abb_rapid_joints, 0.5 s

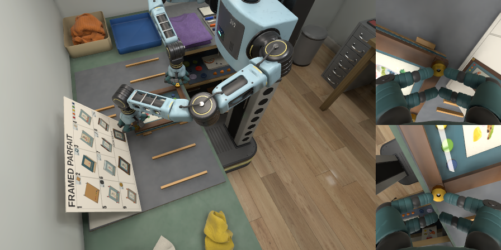R joints 86 35 -115 127 -107 75 -66, 302 -108 834, -3 -8 -100, 95 -33 0, 14, tips 19 -15 108, 19 16 108, -19 9 105, -19 -8 105. L joints 69 15 -79 59 -108 79 67, 572 76 835, 4 -8 -100, 91 41 0, 15, tips 19 16 108, 19 -15 108, -19 -8 105, -19 8 105. Torso joints 705. Base. Camera 510 643 1636, -18 -51 -84, -94 34 -1
T_ROB_R: MoveAbsJ [86.4,35.4,-115.3,126.7,-107.3,74.9,-66.3], vmax, fine, tool0;
T_ROB_R: g_MoveTo 14.4;
T_ROB_R: Set_thumb [18.6,-14.9,107.7];
T_ROB_R: Set_index [18.6,15.8,107.8];
T_ROB_R: Set_middle [-18.6,8.8,105.2];
T_ROB_R: Set_ring [-18.6,-8.3,105.2];
T_ROB_L: MoveAbsJ [68.6,15.3,-79.4,59.5,-108.2,78.6,67.3], vmax, fine, tool0;
T_ROB_L: g_MoveTo 14.5;
T_ROB_L: Set_thumb [18.6,15.6,108.3];
T_ROB_L: Set_index [18.6,-15.1,108.3];
T_ROB_L: Set_middle [-18.6,-7.8,104.7];
T_ROB_L: Set_ring [-18.6,7.9,104.7];
Set_torso [704.6];
Set_base [0.0,0.0,0.0];

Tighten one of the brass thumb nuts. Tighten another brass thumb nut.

T_ROB_R: MoveAbsJ [78.7,38.0,-108.4,126.4,-107.1,74.9,4.0], vmax, fine, tool0;
T_ROB_R: g_MoveTo 0.0;
T_ROB_R: Set_thumb [18.6,-12.4,107.1];
T_ROB_R: Set_index [18.6,12.3,106.8];
T_ROB_R: Set_middle [-18.6,12.2,107.5];
T_ROB_R: Set_ring [-18.6,-10.8,106.7];
T_ROB_L: MoveAbsJ [70.5,15.3,-83.3,58.6,-101.1,82.1,-9.0], vmax, fine, tool0;
T_ROB_L: g_MoveTo 0.0;
T_ROB_L: Set_thumb [18.6,13.1,107.8];
T_ROB_L: Set_index [18.6,-11.6,106.8];
T_ROB_L: Set_middle [-18.6,-12.3,107.6];
T_ROB_L: Set_ring [-18.6,12.4,107.7];
